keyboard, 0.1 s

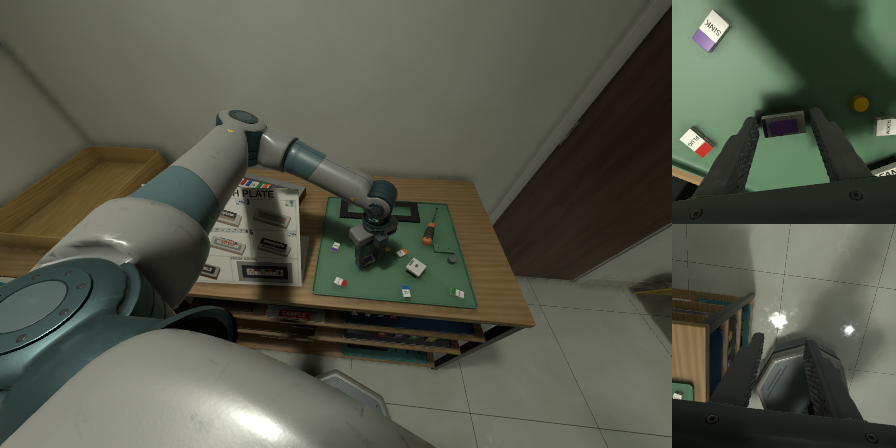R 601 427 10, 0 100 1, -11 1 -99, 44. L 99 632 386, 0 100 0, 87 0 49, 58. Base. Head 27 50. Camera 667, 0 77 64, 100 0 0

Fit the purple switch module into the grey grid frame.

L> s1 x40
